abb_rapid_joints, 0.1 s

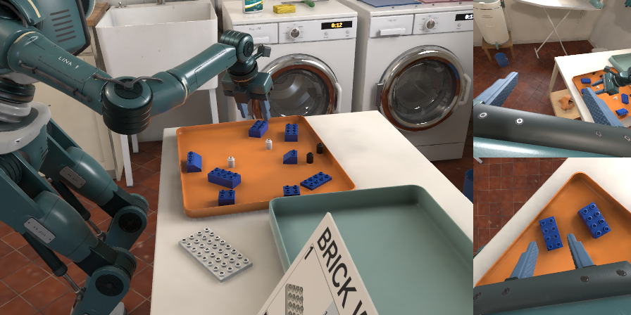R joints 62 25 -63 84 -112 77 -12, 555 -56 64, 20 35 -91, 88 -47 1, 50. L joints 5 97 25 131 -93 54 30, 442 282 379, 82 -29 -50, -35 -93 -4, 110. Torso joints 342. Base. Camera 494 -1158 510, 1 89 -46, 100 -3 -5
T_ROB_R: MoveAbsJ [62.3,25.4,-63.2,83.7,-112.1,76.5,-11.9], vmax, fine, tool0;
T_ROB_R: g_MoveTo 49.7;
T_ROB_L: MoveAbsJ [5.3,96.8,25.2,131.4,-93.2,54.1,30.1], vmax, fine, tool0;
T_ROB_L: g_MoveTo 110.0;
Set_torso [341.5];
Set_base [0.0,0.0,0.0];

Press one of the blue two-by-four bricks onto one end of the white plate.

T_ROB_R: MoveAbsJ [62.6,22.0,-64.4,79.2,-111.4,75.2,-17.9], vmax, fine, tool0;
Set_base [-0.3,-0.2,0.0];
